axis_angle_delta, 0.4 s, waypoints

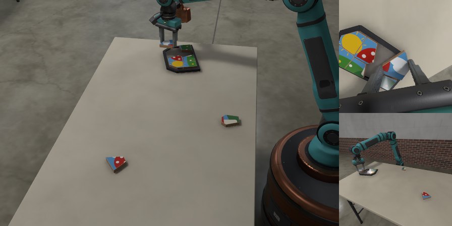R 840 -76 850, 0 1 -100, 97 -24 0, 58. Camera 210 1462 1777, 30 -72 -63, -93 -37 -1

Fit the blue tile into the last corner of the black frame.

position: -1.9 -2.5 -1.8; rotation: -0.06 -0.05 -1.00 4.7; gripper: 4.8
